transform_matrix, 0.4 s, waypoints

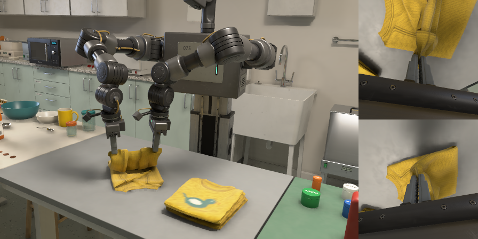R 549 -177 881, -12 0 -99, -79 -60 10, 4. L 457 -55 881, -4 -12 -99, -79 -60 10, 5. Base. Camera 1515 458 1318, -90 -35 -27, -38 93 3
right matrix: 0.597 -0.793 -0.124 0.549 -0.799 -0.601 -0.002 -0.177 -0.073 0.101 -0.992 0.881; gripper: 0.004
left matrix: 0.605 -0.795 -0.041 0.457 -0.793 -0.598 -0.116 -0.055 0.067 0.103 -0.992 0.881; gripper: 0.005
base: 0.000 0.000 0.000

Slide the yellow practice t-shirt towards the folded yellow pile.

right matrix: 0.590 -0.783 -0.197 0.573 -0.805 -0.591 -0.062 -0.156 -0.068 0.195 -0.978 0.841; gripper: 0.000
left matrix: 0.607 -0.793 -0.050 0.481 -0.791 -0.598 -0.125 -0.034 0.069 0.116 -0.991 0.841; gripper: 0.000
